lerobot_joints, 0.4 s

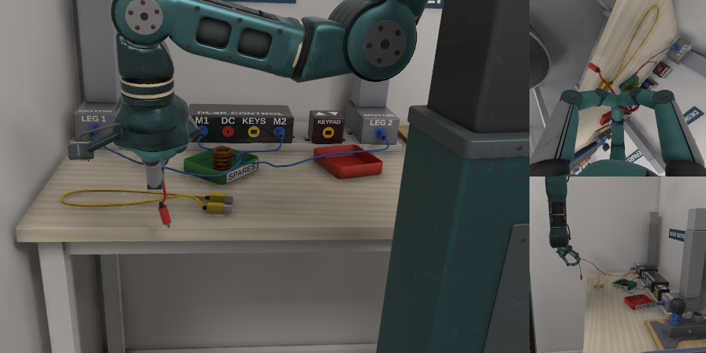R joints -91 12 92 -5 -104 97, 186 351 913, 70 -9 -71, 70 -9 71, 0, tips 0 -6 138, 6 4 138, -8 5 137. Torso joints 791. Base. Camera -548 377 1189, 90 -22 -38, -22 -97 4
{"j1.pos": -91.0, "j2.pos": 11.8, "j3.pos": 92.0, "j4.pos": -5.1, "j5.pos": -104.5, "j6.pos": 97.3, "grip.pos": 0, "thumb_x.pos": 0.0, "thumb_y.pos": -6.1, "thumb_z.pos": 137.6, "index_x.pos": 6.4, "index_y.pos": 3.7, "index_z.pos": 137.6, "middle_x.pos": -7.8, "middle_y.pos": 4.5, "middle_z.pos": 136.9, "t1.pos": 790.5, "forward.pos": 0.0, "left.pos": 0.0, "turn_left.pos": 0.0}

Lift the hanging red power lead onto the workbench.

{"j1.pos": -91.0, "j2.pos": 11.6, "j3.pos": 90.8, "j4.pos": -5.1, "j5.pos": -103.1, "j6.pos": 97.4, "grip.pos": 0, "thumb_x.pos": 0.0, "thumb_y.pos": 1.9, "thumb_z.pos": 131.0, "index_x.pos": -5.5, "index_y.pos": -2.7, "index_z.pos": 128.2, "middle_x.pos": 3.0, "middle_y.pos": -1.8, "middle_z.pos": 129.2, "t1.pos": 814.4, "forward.pos": 0.0, "left.pos": 0.0, "turn_left.pos": 0.0}
